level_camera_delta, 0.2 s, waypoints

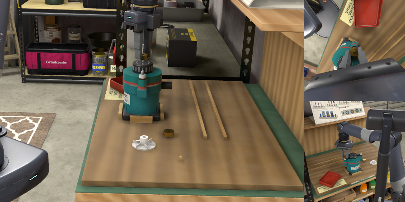R -13 355 1316, -1 100 0, 65 1 76, 24. Camera 525, 1 35 94, 100 -3 0

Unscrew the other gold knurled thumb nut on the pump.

R501500500500445500490
